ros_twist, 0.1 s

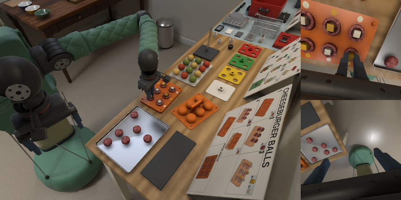R 637 78 1139, 0 0 -100, 0 -100 0, 110. L 513 497 902, 0 0 -100, 21 -98 0, 14. Base. Camera 1010 108 1579, -52 41 -75, 65 76 -4

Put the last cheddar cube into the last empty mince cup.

right_twist: {linear: {x: 0.000, y: 0.000, z: 0.000}, angular: {x: 0.00, y: 0.00, z: 0.00}}
right_gripper: {position: 0.110}
left_twist: {linear: {x: 0.003, y: 0.002, z: -0.014}, angular: {x: -0.01, y: 0.01, z: -0.08}}
left_gripper: {position: 0.027}
cmd_vel: {linear: {x: 0.000, y: 0.000}, angular: {z: 0.00}}
